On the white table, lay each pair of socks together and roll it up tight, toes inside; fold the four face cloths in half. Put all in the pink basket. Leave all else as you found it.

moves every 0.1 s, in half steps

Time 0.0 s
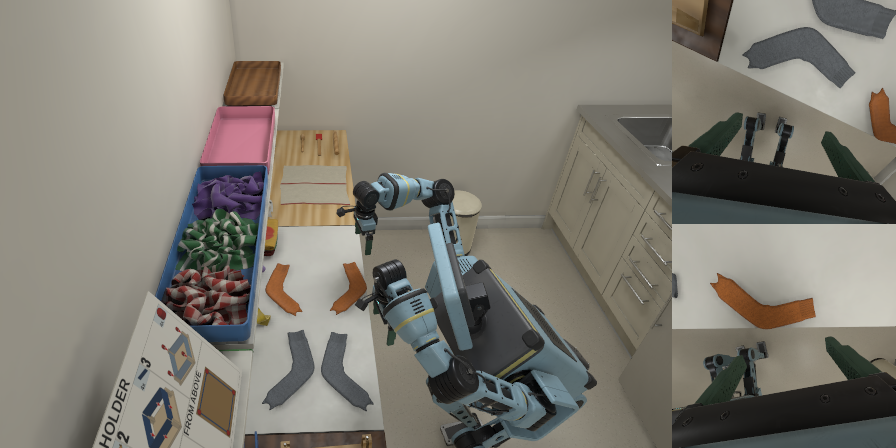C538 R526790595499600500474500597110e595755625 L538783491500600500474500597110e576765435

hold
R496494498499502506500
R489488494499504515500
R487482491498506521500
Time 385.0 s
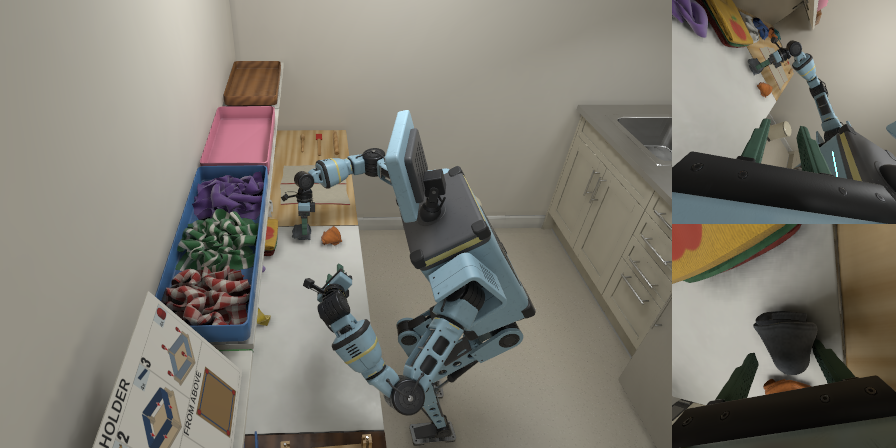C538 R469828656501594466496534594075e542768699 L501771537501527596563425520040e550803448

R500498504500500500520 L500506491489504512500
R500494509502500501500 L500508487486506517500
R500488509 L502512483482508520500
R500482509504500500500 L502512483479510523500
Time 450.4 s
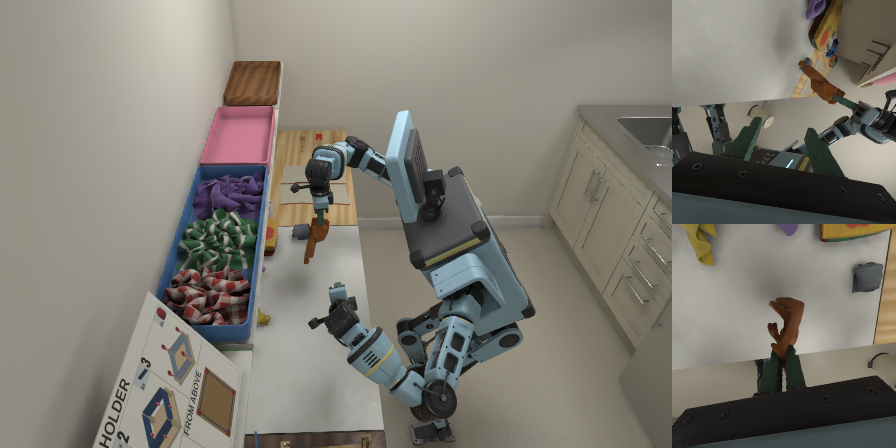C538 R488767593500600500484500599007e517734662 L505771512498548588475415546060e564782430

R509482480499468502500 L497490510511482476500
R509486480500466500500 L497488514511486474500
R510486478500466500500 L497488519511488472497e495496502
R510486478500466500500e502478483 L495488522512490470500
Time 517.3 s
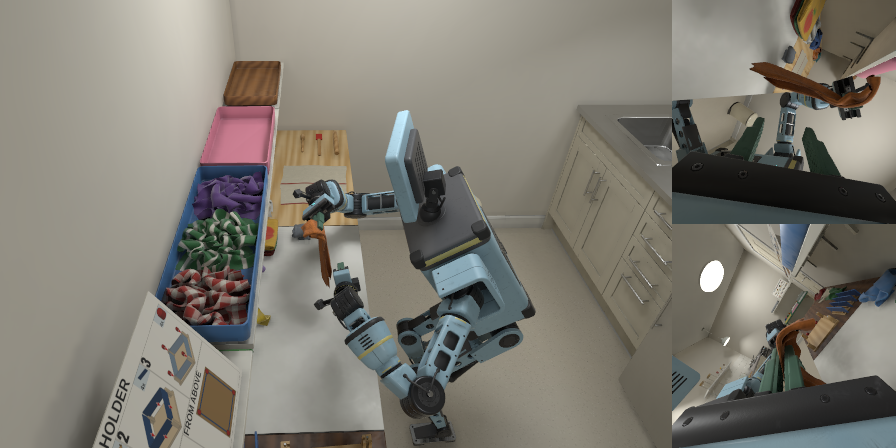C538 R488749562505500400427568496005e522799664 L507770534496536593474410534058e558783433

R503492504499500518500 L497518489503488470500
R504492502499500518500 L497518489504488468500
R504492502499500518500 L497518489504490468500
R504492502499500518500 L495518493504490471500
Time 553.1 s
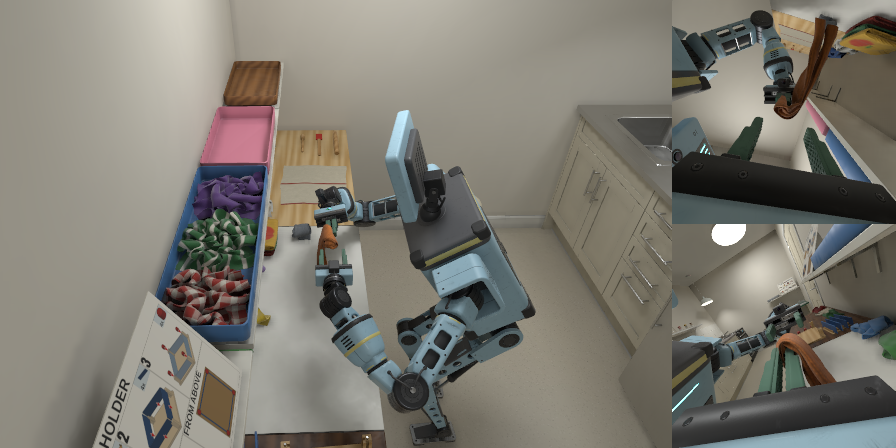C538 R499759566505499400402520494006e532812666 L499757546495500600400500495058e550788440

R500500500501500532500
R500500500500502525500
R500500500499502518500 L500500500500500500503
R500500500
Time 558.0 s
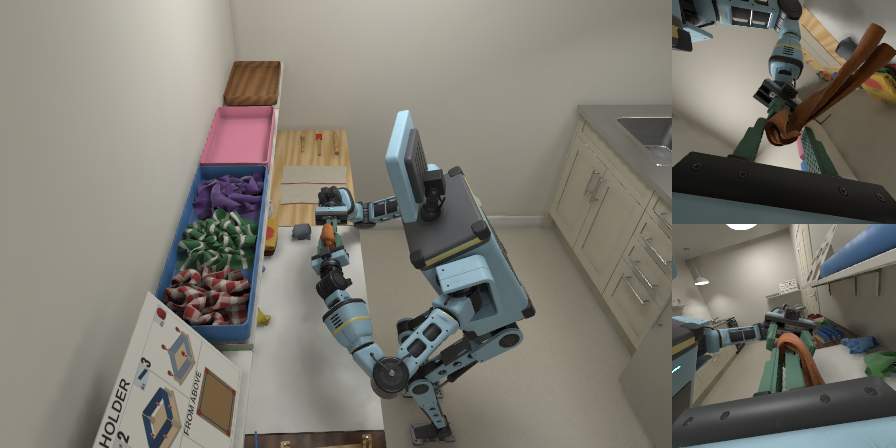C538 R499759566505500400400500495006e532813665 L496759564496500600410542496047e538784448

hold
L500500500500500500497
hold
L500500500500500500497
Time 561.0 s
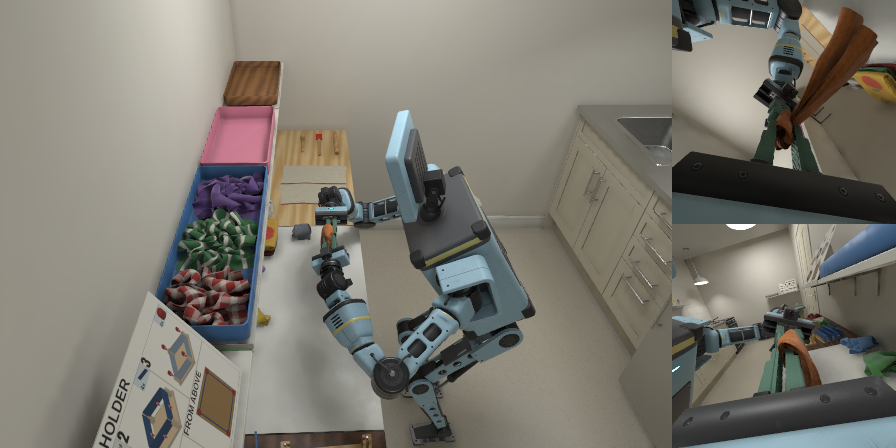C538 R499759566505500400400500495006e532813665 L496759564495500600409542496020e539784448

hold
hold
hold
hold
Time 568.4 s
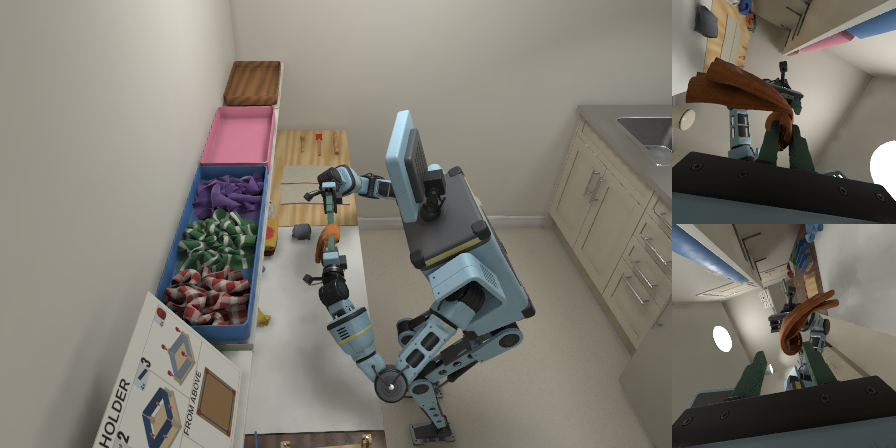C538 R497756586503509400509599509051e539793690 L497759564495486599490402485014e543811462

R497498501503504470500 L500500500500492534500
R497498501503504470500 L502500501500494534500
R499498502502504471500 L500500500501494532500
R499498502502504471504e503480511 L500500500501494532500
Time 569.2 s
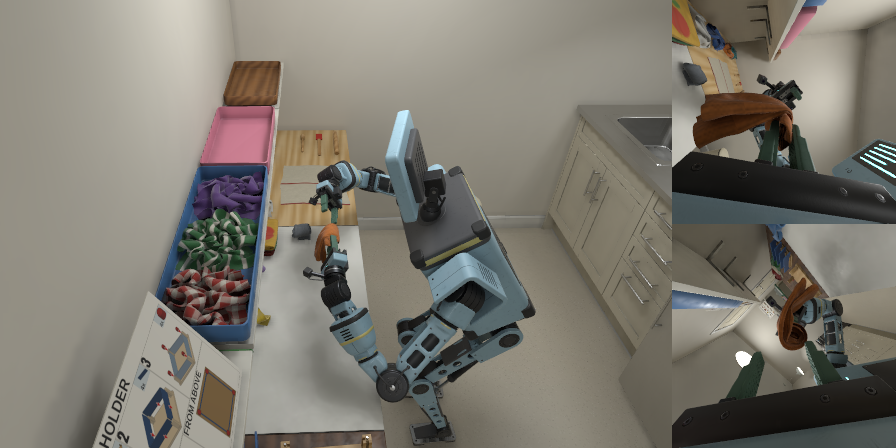C538 R496755586502512401551585511058e539786693 L497760564492483598540409487014e545817467

R497498501503504470500 L500500500501494532500e502510508
R499498502502502471500 L502500501503494533500
R499498502502502471500 L502500501502494535500
R499498502502504471504 L502500501500492534500
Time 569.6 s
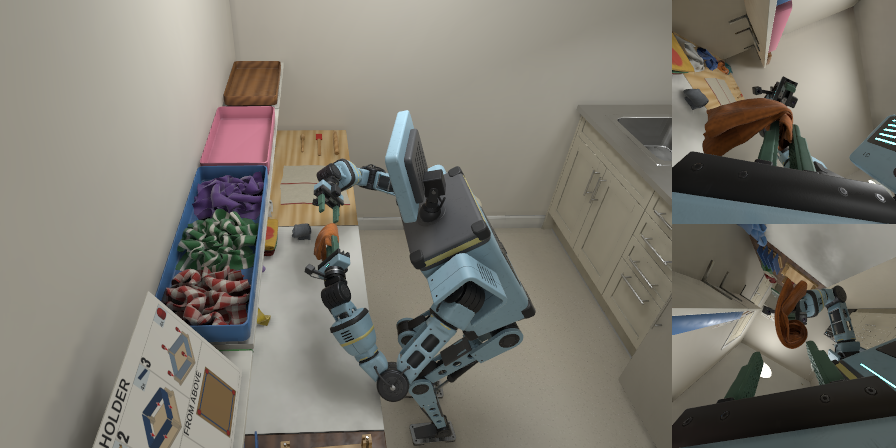C538 R496755587502513401569572511061e539784694 L498760564493480598562422489014e546820470

R500498500502504471500 L500500500501492532500
R500498500502504471500 L501498498501494532500
R497498501500504470500 L500500500501494532500
R499498502500504470504 L502500501500492534500
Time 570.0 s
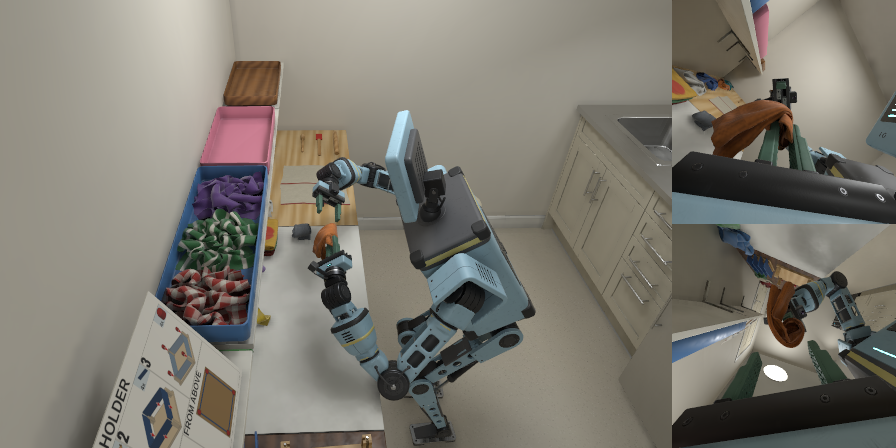C538 R495755587502514401583554509065e539781695 L498760564493478597580440492014e547822473

R499498502502504471500 L502500501500492534500
R499498502503504470500 L502500501501494532500
R499498502503504470500 L500500500501494532500
R499498502502502471504e500482504 L500500500501494532500
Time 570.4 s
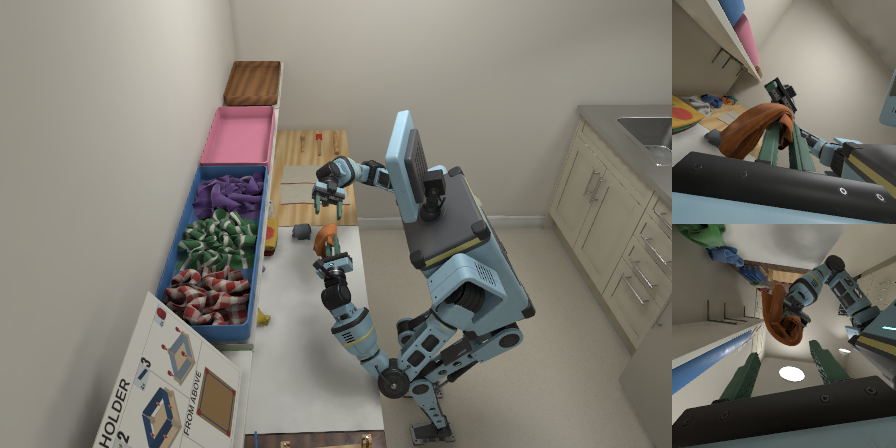C538 R495754587502515401594534507069e539779696 L498760564493476597592462497014e547824476

R499498502502502471500 L502500501501492532500
R497498501502504471500 L502500501501492532500
R500498500502504471500 L503500499500494534500
R500498500502504471500 L501500498501494532500
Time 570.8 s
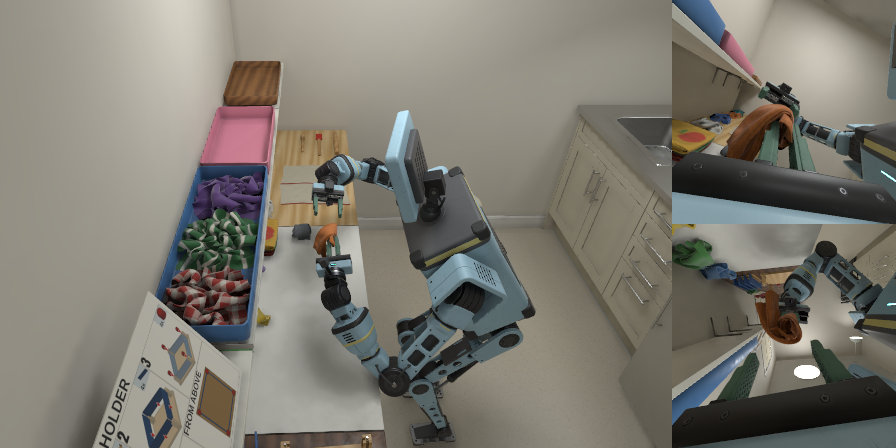C538 R495754587503516401599513506073e539776696 L498760564495475597599486502014e548826479

R499498502502502479500 L500500500500494525497
R499498502501502485503 L502502501499496518496
L500500500
hold
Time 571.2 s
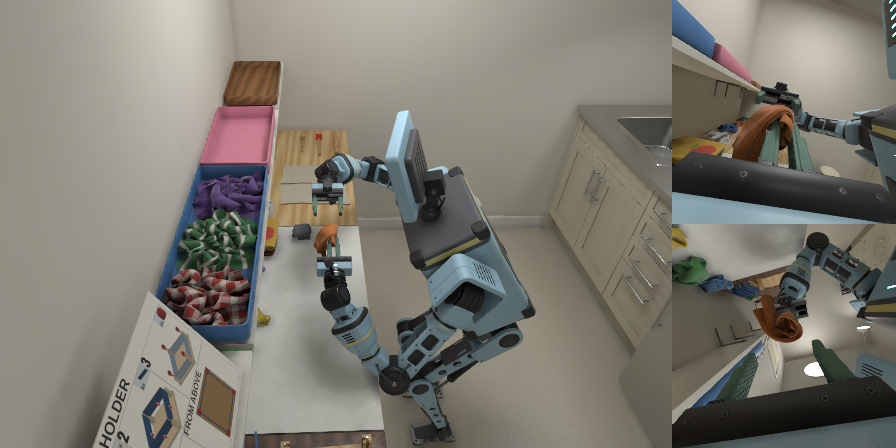C538 R495753588504517402600500504076e539775696 L499760564495474597600500505012e549827481

R500500500500500500500
hold
hold
hold
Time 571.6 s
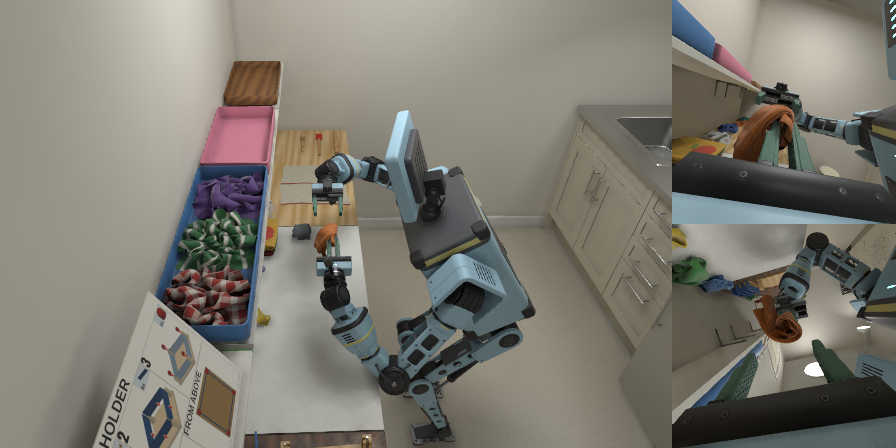C538 R495753588504517402600500504076e539775696 L498760564495474597600500505012e548827481

hold
hold
hold
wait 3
R500504491500500500506
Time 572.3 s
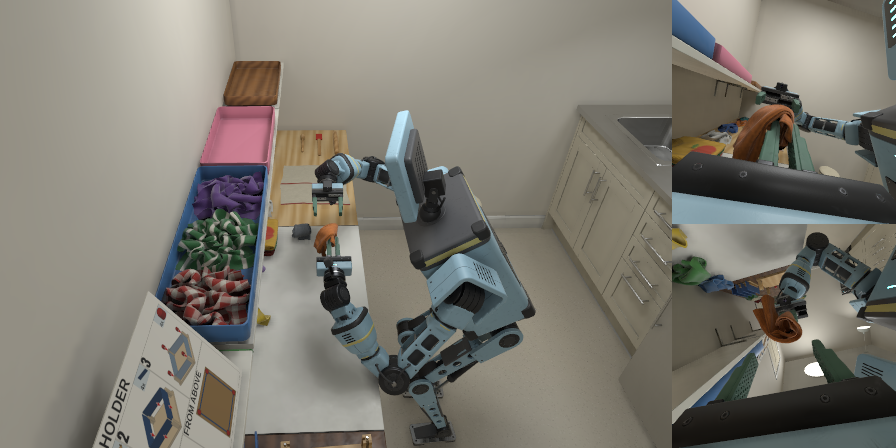C538 R495753588504517402600500504076e539775696 L498760564495474597600500505012e548827481

R499508481500500500518
R499510472
R499512468501498498505
R499512463
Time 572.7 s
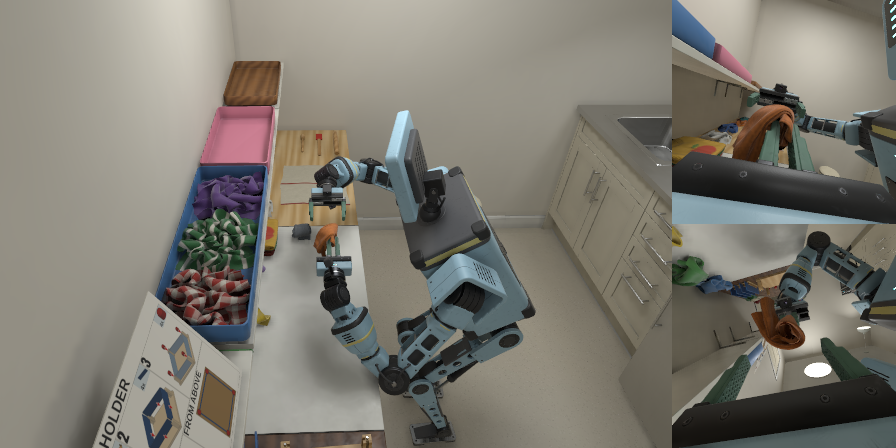C538 R495755582505517402600500505098e536776694 L498760564495474597600500505012e548827481

R499510463
R499508463
R499508463
R501506464
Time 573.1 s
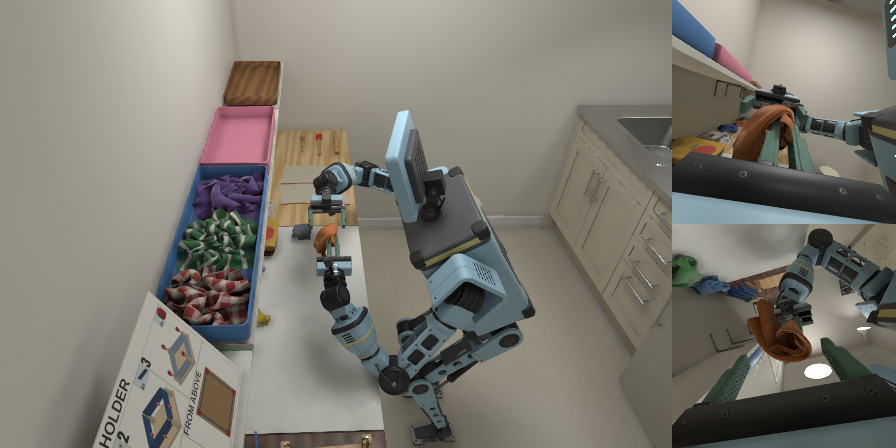C538 R495757574505517402600500505098e531777689 L498760564495474597600500505012e548827481

R504506468500500500497
R506504476500500500496
R507502483
R507502490500500500497
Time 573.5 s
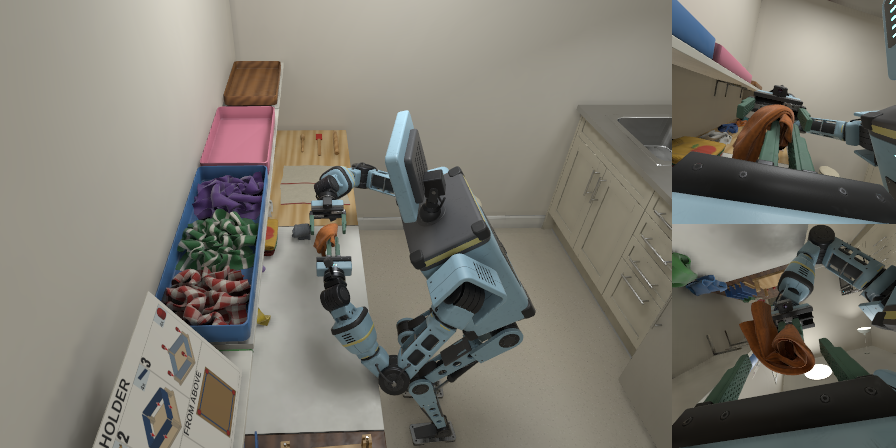C538 R496758568505517402600500505094e529776686 L498760564495474597600500505012e548827481

R510502494
R510500498500500500497
R506500501
R504500502500500500497
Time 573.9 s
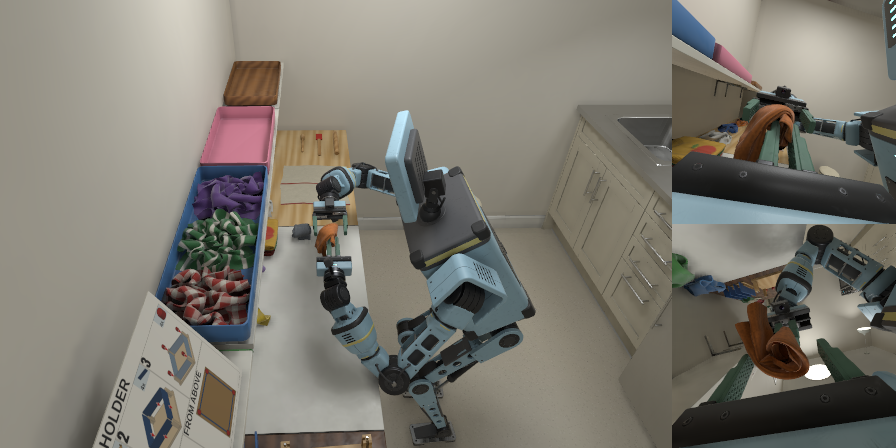C538 R498759568505517402600500505088e529776687 L498760564495474597600500505012e548827481

R500500500
R500500500500500500497
hold
R500500500500500500497
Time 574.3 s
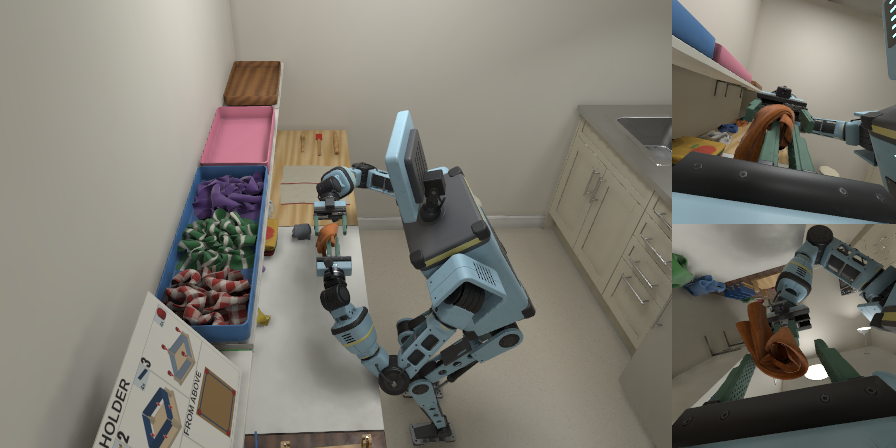C538 R498759568505517402600500505082e529776687 L498760564495474597600500505012e548827481

hold
R500500500500500500497
hold
R500500500500500500497
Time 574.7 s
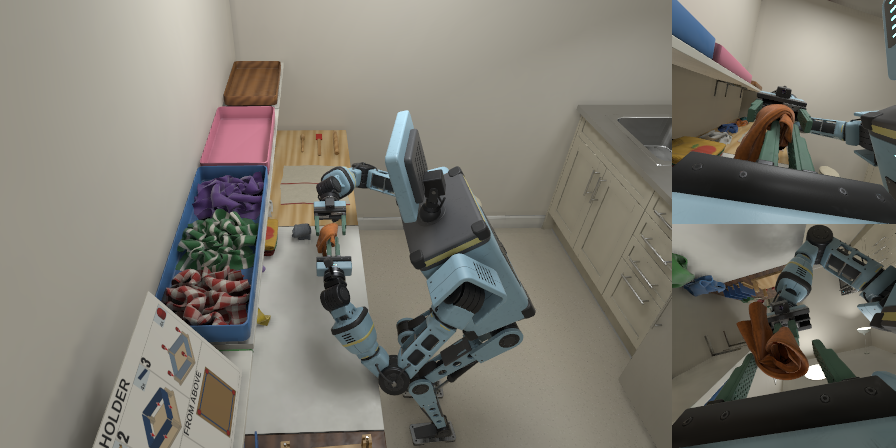C538 R498759568505517402600499505076e529776687 L498760564495474597600500505012e548827481

hold
R500500500500500500497
hold
R500500500500500500497
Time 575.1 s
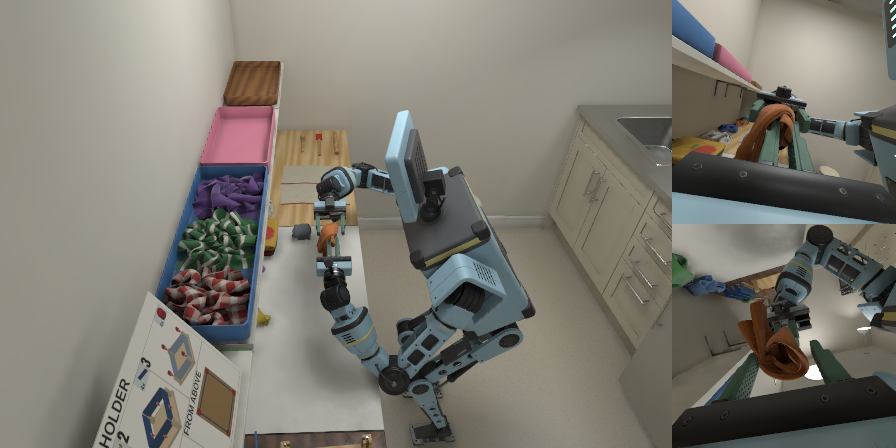C538 R498759568505517402600499505070e529776687 L498760564495474597600500505012e548827481

hold
R500500500500500500497
hold
R500500500500500500497
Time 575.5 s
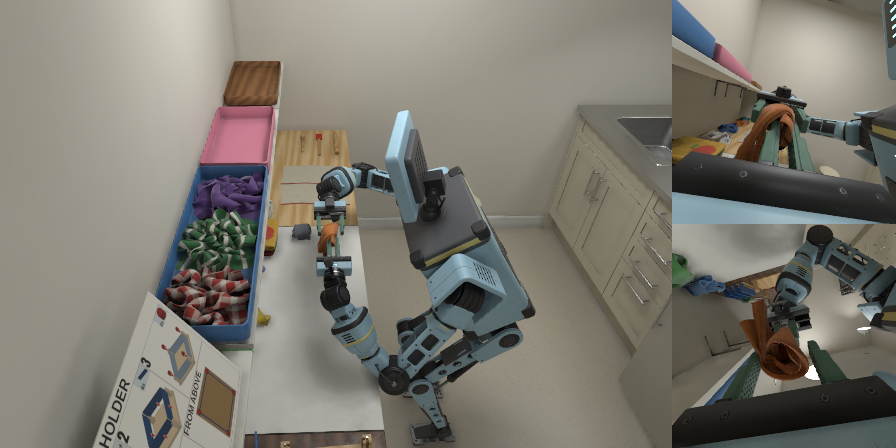C538 R498759568505517402600499505064e529776687 L498760564495474597600500505012e548827481

hold
R500500500500500500497
hold
R500500500500500500497
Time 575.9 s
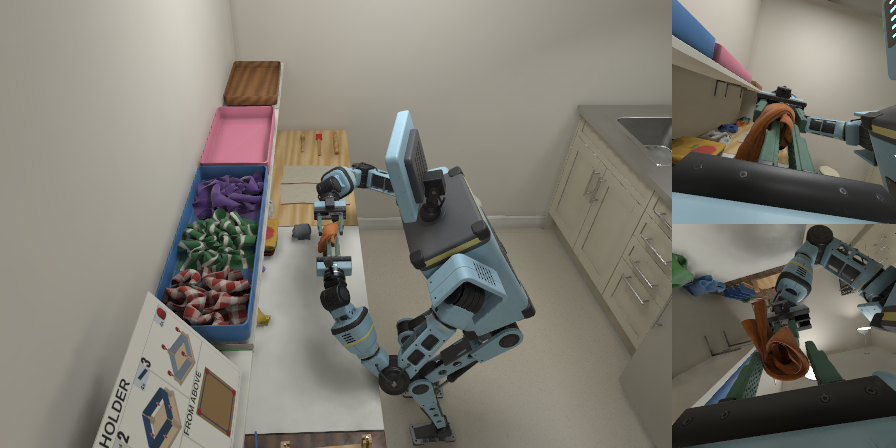C538 R498759568505517402600499505058e529776687 L498760564495474597600500505012e548827481

hold
R500500500500500500497
hold
R500500500500500500497
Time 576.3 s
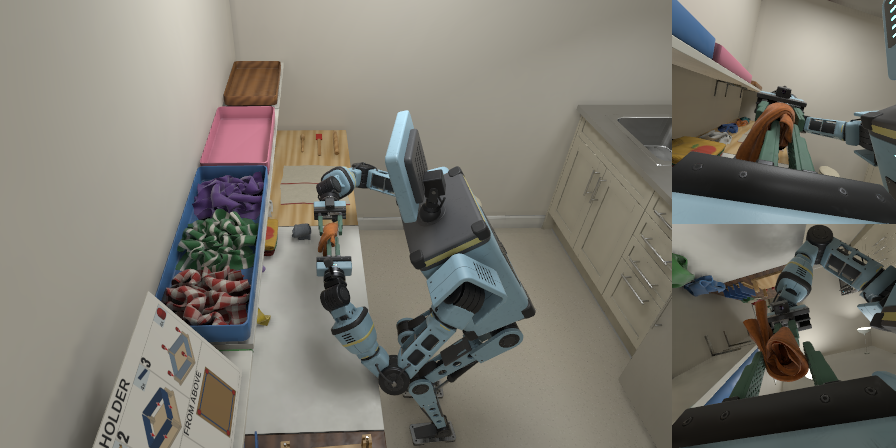C538 R498759568505517402600499505052e529776687 L498760564495474597600500505012e548827481

hold
R500500500500500500497
hold
hold
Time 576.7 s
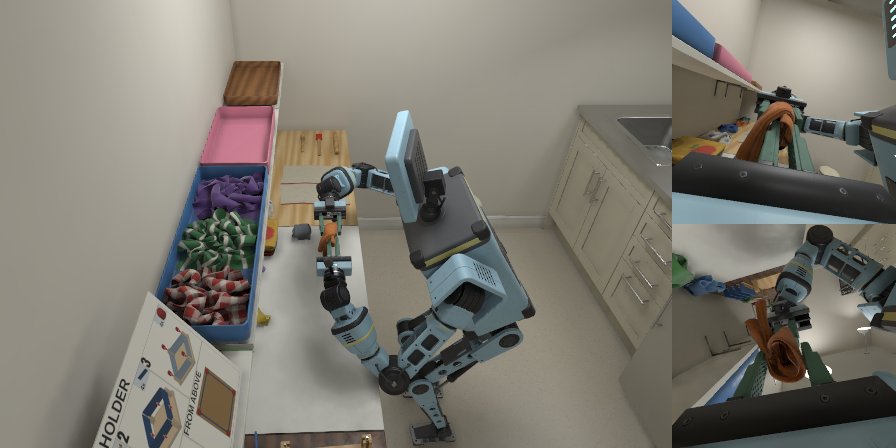C538 R498759568505517402600499505046e529776687 L498760564495474597600500505012e548827481

R500500500500500500497
hold
R500500500500500500497
hold
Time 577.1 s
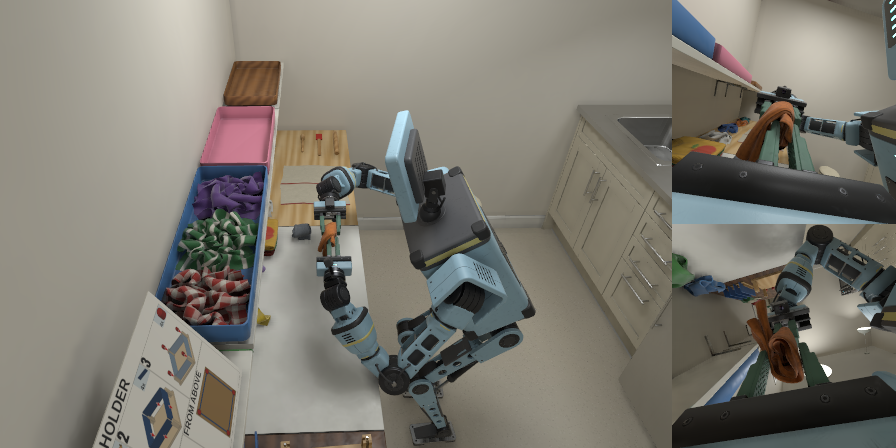C538 R498759568505517402600499505040e529776687 L498760564495474597600500505012e548827481

R500500500500500500497
hold
R500500500500500500497
hold
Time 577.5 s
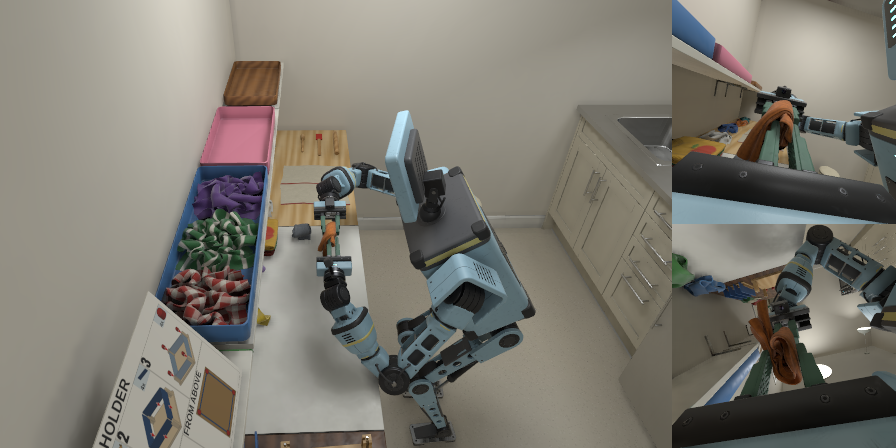C538 R498759568505517402600499505034e529776687 L498760564495474597600500505012e548827481

R500500500500500500497
hold
R500500500500500500497
hold
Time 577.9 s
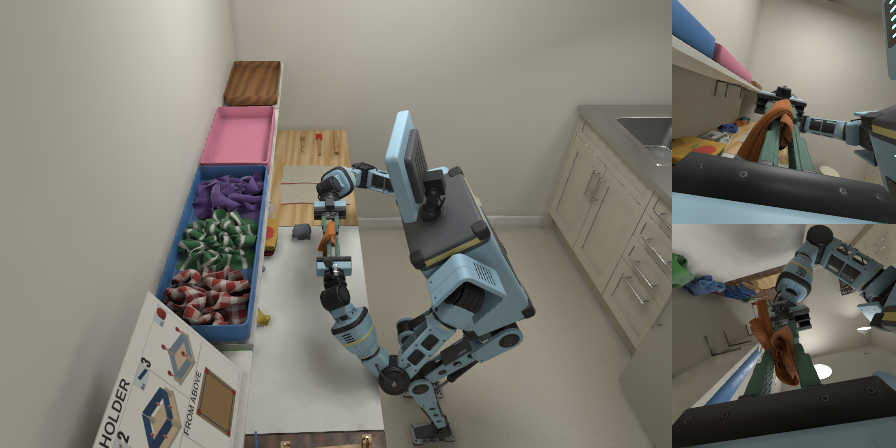C538 R498759568505517402600499505029e529776687 L498760564495474597600500505012e548827481

hold
hold
R500500500500500500497
R500500500500500500496
hold
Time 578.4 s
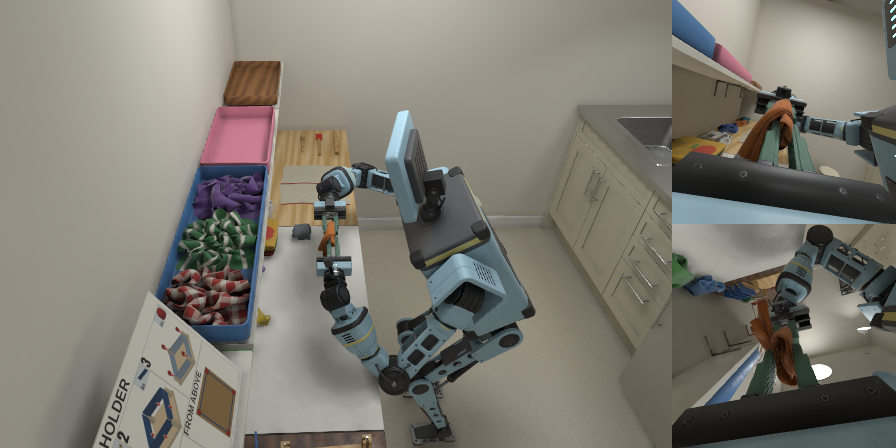C538 R498759568505517402600499505025e529776687 L498760564495474597600500505012e548827481

R500500500500500500497
hold
R500500500500500500497
hold
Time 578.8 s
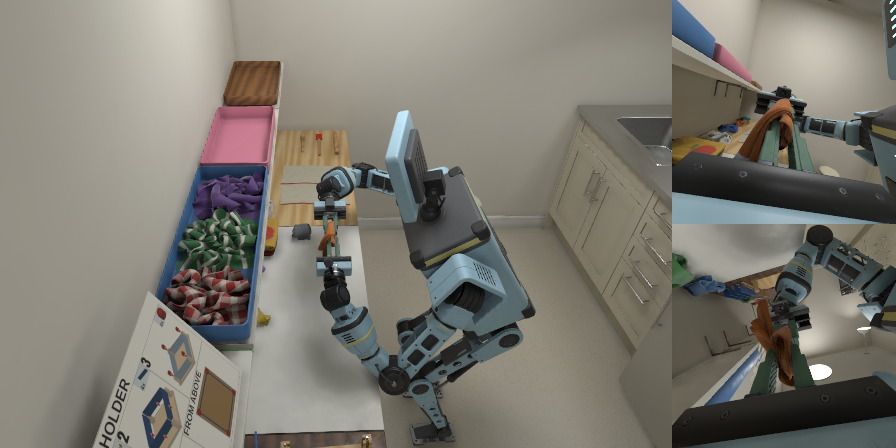C538 R498759568505517402600499505020e529776687 L498760564495474597600500505012e548827481

R500500500500500500497
hold
R500500500500500500497
hold
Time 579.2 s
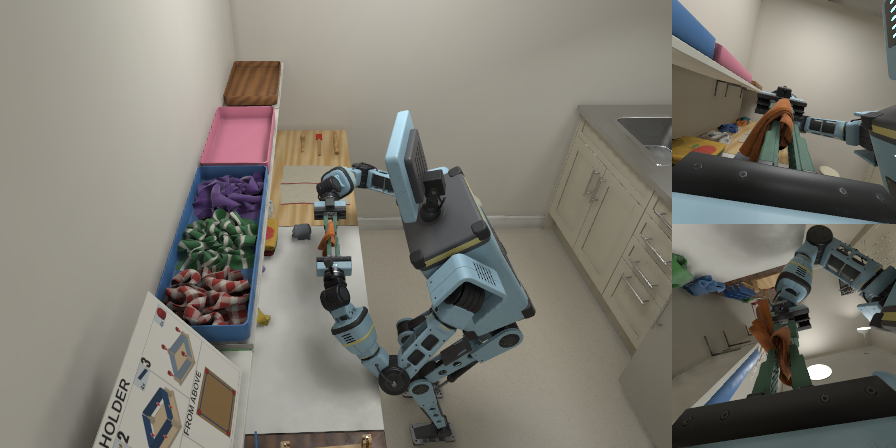C538 R498759568505517402600499505016e529776687 L498760564495474597600500505012e548827481

hold
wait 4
L502500501500500500506
hold
hold
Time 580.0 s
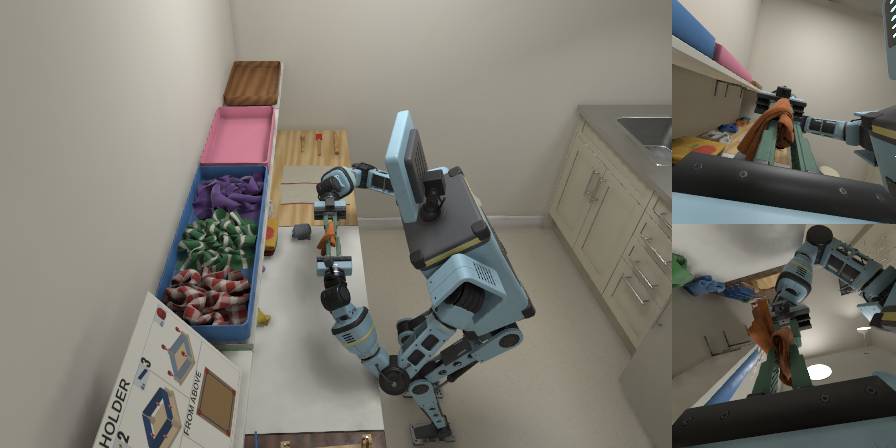C538 R498759568505517402600499505016e529776687 L499760564495474597600500505018e548827481

hold
hold
hold
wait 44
L500502496
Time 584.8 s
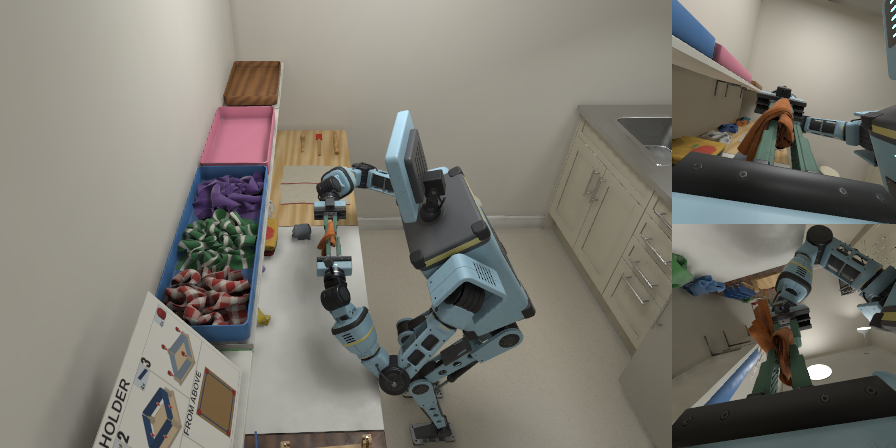C538 R498759568505517402600499505016e529776687 L499760564495474597600500505018e549827481

L501502489
L501504482
L500506475
L500508470
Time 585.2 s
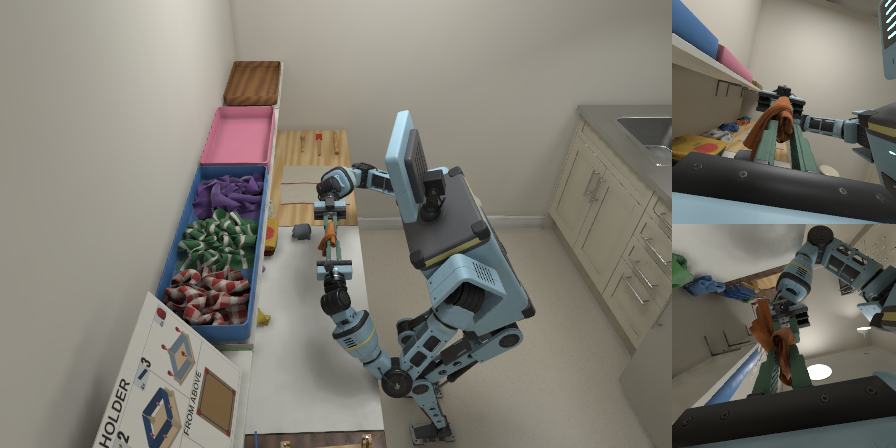C538 R498759568505517402600499505016e529776687 L499761560495474597600500505018e550828479

L501508469e516502479
L501508469e516500479
L503508470
L501508473
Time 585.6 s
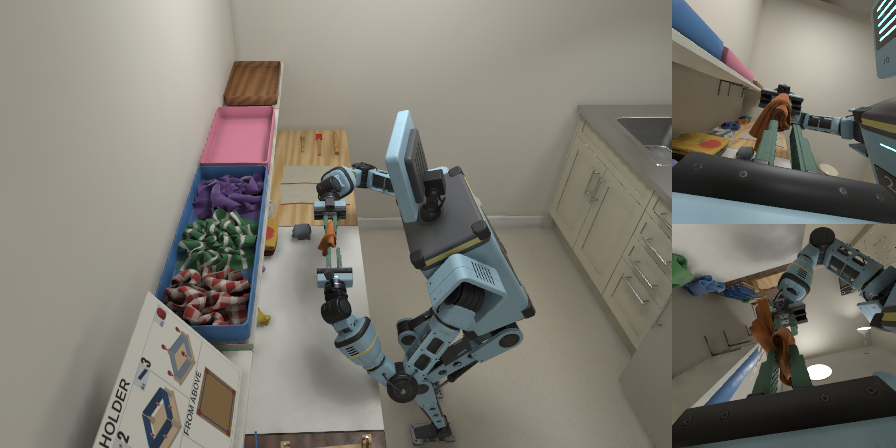C538 R498759568505517402600499505016e529776687 L499763553495474597600500505018e554828475

L501506482
L499502488
hold
hold
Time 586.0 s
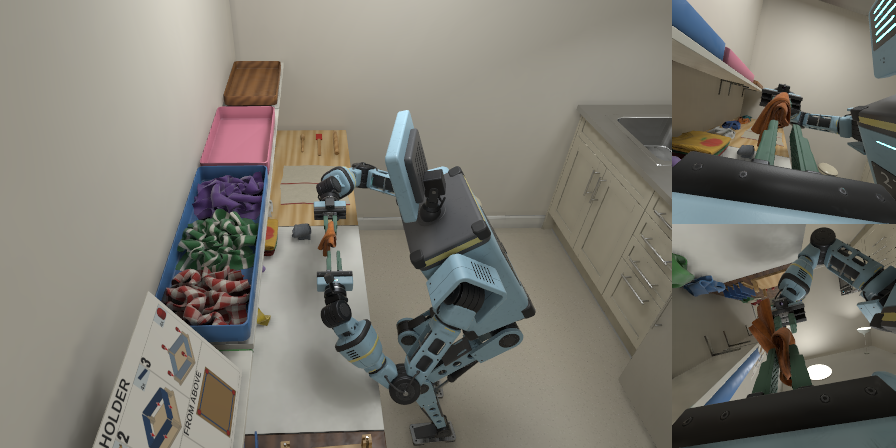C538 R498759568505517402600499505016e529776687 L499763551495474597600500505018e555828474

hold
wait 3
L500496500493500501504
L500492500484500500511
R500500500498502499500 L500488500475500500500
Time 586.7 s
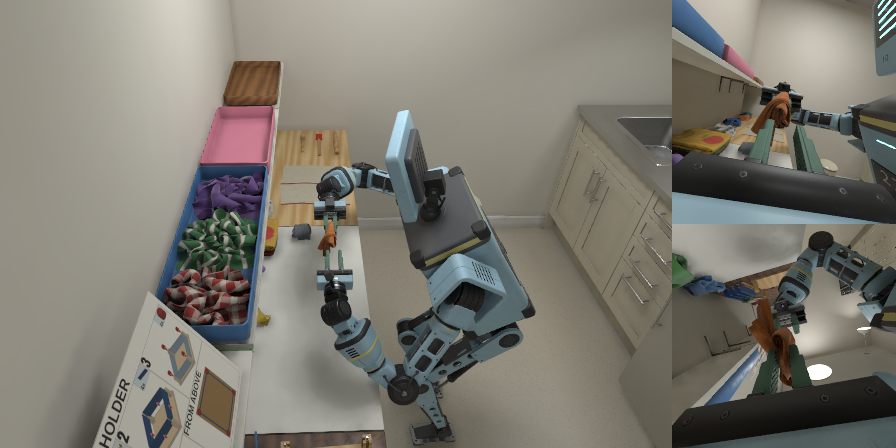C538 R498759568505517402600499505016e529776687 L499762551495480598600500505029e553826471

L498484499471500498508
R500500500499500497500 L498482499469500499500
R498500499499500497500 L499484497467502498507
R498500499497500496500 L497484496467500498500
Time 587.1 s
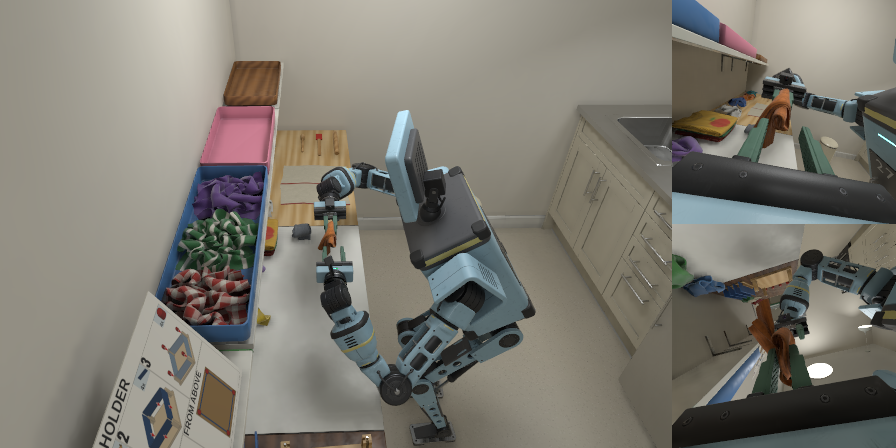C538 R498759568505516401600498504016e529777687 L499759551496503600600500504044e544813463

R500500500 L497482496466500500507
R502498501499500497500 L497482496466500500500
R500498500499500497500 L498484495467500498508
R500500500499500497500 L497484496469500499500
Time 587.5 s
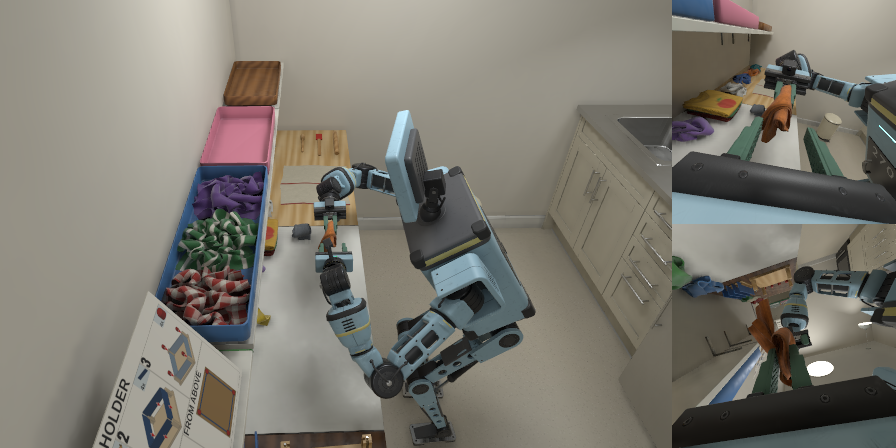C538 R498758568505515401600496505016e529777687 L499755550496527596600500504059e535798459

R500500500497502496500 L496484498469500499503
L497486501466500500500
R500500500499500497500 L497488505466500500503
L497490510469500499500
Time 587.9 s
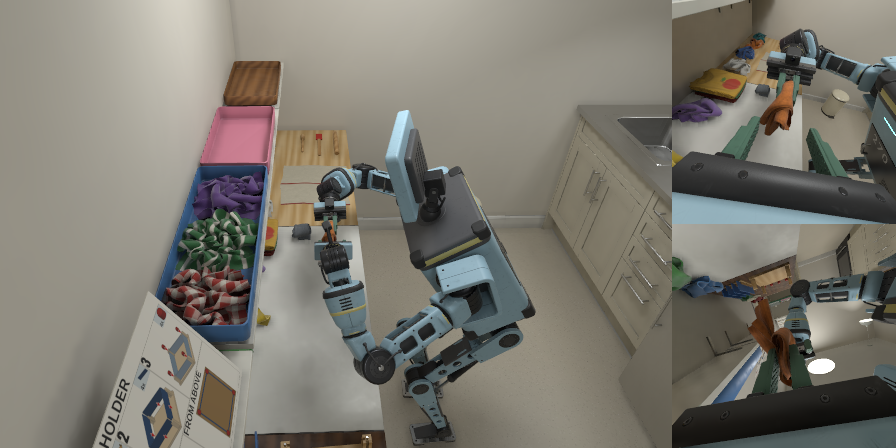C538 R498758568505514401600494504016e529777687 L498752550496550586600500505065e528783460

R500500500498500499500 L496490512469500499503
R500500500497500496500 L497490510467500498500
L497490510467500498500
R500500500499500497500 L496490512466500500500
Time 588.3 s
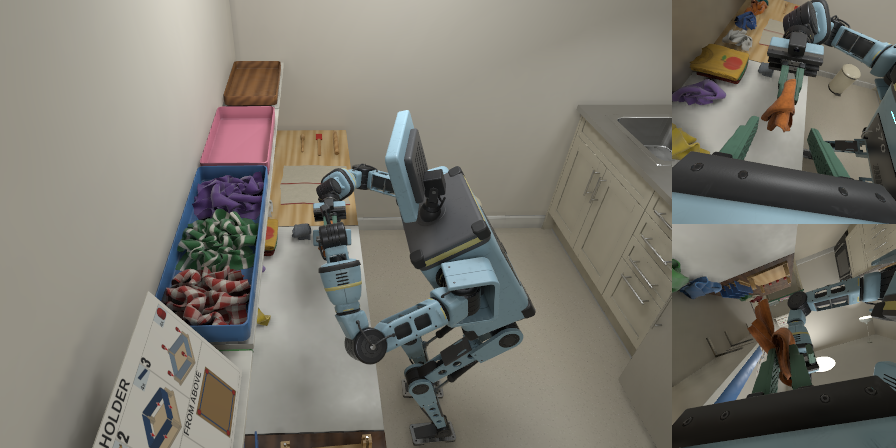C538 R498758568505513401600492504016e529778687 L497750553497569572600500504068e522769466

L496490512468500501505
R499500502498500499500 L496490512469500499500e486432535
R500500500497502496500 L497490510469500499503e492424532
R500500500e504496505 L497488510469500499500e498422529
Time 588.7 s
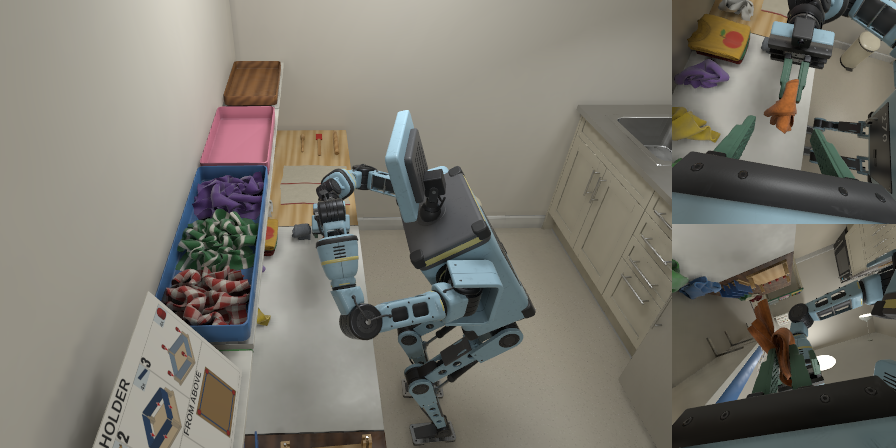C538 R498758568505511401599490504016e530778687 L497747555498585553600500504076e518754474

R500500500499500497500e499496502 L497490510468500501500e503422533
R500502500499500497500 L496496512466500500500e504430534
R500498500498500499500 L497498514467500498500e506432540
R502498501498500499500 L498504517469500499500e508434545
